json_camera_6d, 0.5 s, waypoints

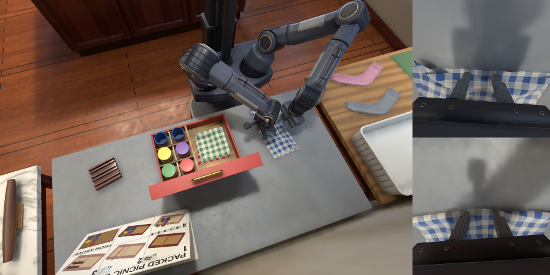R 265 -25 990, 11 34 93, -38 -85 36, 42. L 368 -65 1005, -12 42 90, 39 86 -35, 42. Base. Camera 1730, -2 -38 -93
{"right": {"position": [0.265, -0.025, 0.990], "rotation": [-0.919, 0.392, -0.037, -0.379, -0.854, 0.358], "gripper": 0.042}, "left": {"position": [0.368, -0.065, 1.005], "rotation": [0.915, -0.307, 0.260, 0.385, 0.856, -0.346], "gripper": 0.042}, "base": [0.000, 0.000, 0.000]}

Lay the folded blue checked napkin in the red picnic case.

{"right": {"position": [0.265, -0.024, 0.995], "rotation": [-0.919, 0.392, -0.037, -0.379, -0.854, 0.357], "gripper": 0.042}, "left": {"position": [0.367, -0.062, 1.010], "rotation": [0.915, -0.307, 0.261, 0.385, 0.855, -0.346], "gripper": 0.042}, "base": [0.000, 0.000, 0.000]}
